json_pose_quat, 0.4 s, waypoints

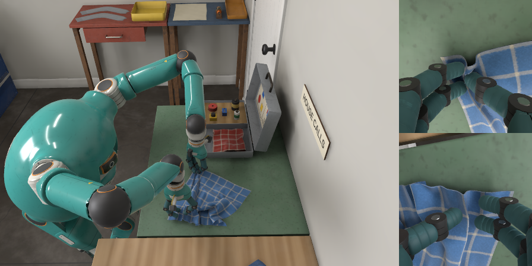R 446 -115 30, 9 -1 -100, -99 -7 -9, 14, tips 0 -12 140, 12 21 144, -12 17 143. L 460 105 18, 0 -1 -100, 82 -57 0, 0, tips 0 8 146, 12 -9 147, -12 -5 147. Base. Camera 649 -796 1014, -14 74 -66, 98 17 -2
{"right": {"position": [0.446, -0.115, 0.030], "rotation": [0.028, -0.730, 0.682, -0.035], "gripper": 0.014, "thumb": [0.000, -0.012, 0.140], "index": [0.012, 0.021, 0.144], "middle": [-0.012, 0.017, 0.143]}, "left": {"position": [0.460, 0.105, 0.018], "rotation": [0.003, 0.887, 0.462, -0.003], "gripper": 0.000, "thumb": [0.000, 0.008, 0.146], "index": [0.012, -0.009, 0.147], "middle": [-0.012, -0.005, 0.147]}, "base": [0.000, 0.000, 0.000]}

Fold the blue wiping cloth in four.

{"right": {"position": [0.435, -0.114, 0.040], "rotation": [0.125, -0.718, 0.673, -0.126], "gripper": 0.030, "thumb": [0.000, -0.024, 0.146], "index": [0.012, 0.023, 0.147], "middle": [-0.012, 0.023, 0.146]}, "left": {"position": [0.460, 0.106, 0.015], "rotation": [0.001, 0.887, 0.463, -0.003], "thumb": [0.000, -0.002, 0.141], "index": [0.012, -0.002, 0.144], "middle": [-0.012, 0.003, 0.144]}}
